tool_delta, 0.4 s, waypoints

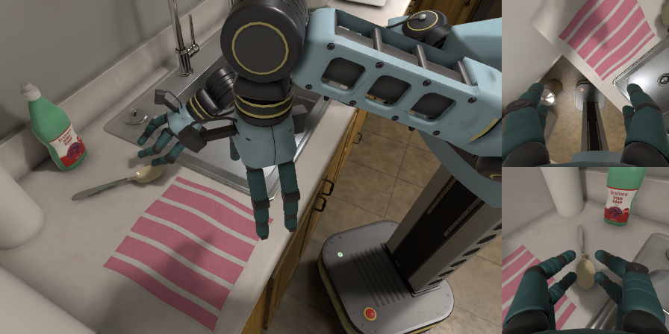R -224 528 483, -79 55 -27, -26 10 96, 26, tips 19 -21 131, 19 21 131, -19 22 131, -19 -21 131. L 13 357 263, 0 100 0, -29 0 96, 112, tips 19 66 131, 19 -66 131, -19 -66 131, -19 66 131. Camera 775, 0 77 64, 100 0 0

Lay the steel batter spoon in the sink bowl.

R529485587501505485500t500500500i500500500m500500500r500500500 L500500500
